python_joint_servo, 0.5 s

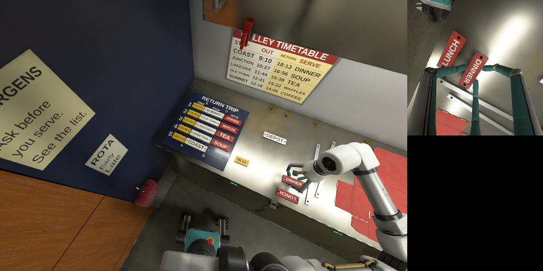R joints 110 87 -81 113 -83 106 -137, 422 -404 24, -1 0 -100, 96 -28 -1, 40, tips 0 -29 199, 21 14 198, -21 14 198. Torso joints 201. Base. Camera 213 -4 820, 45 5 -89, 10 -99 -1
arm.servo_j([1.918, 1.512, -1.421, 1.967, -1.446, 1.846, -2.386])
arm.gripper.move(0.040)
arm.move_thumb(0.000, -0.029, 0.199)
arm.move_index(0.021, 0.014, 0.198)
arm.move_middle(-0.021, 0.014, 0.198)
torso.move(0.201)
base.move(0.000, 0.000, 0.000)

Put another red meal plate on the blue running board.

arm.servo_j([2.022, 1.203, -1.435, 1.957, -1.344, 1.883, -2.041])
arm.gripper.move(0.025)
arm.move_thumb(0.000, -0.020, 0.197)
arm.move_index(0.018, 0.007, 0.197)
arm.move_middle(-0.018, 0.007, 0.197)
torso.move(0.200)
